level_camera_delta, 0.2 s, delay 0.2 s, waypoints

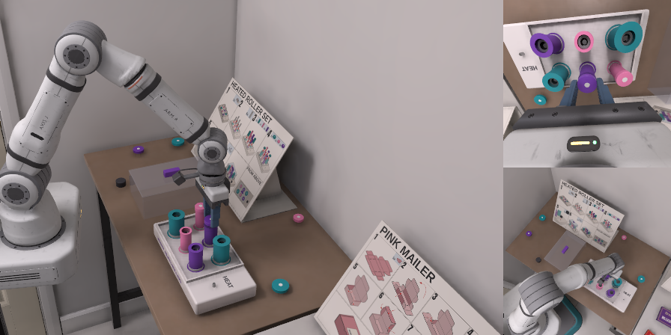R -56 954 1181, 0 100 0, -44 0 90, 35. Base. Camera 1085, 3 56 83, 100 -5 0

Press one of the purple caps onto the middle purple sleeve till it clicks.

R500514500500500500490 B500500500
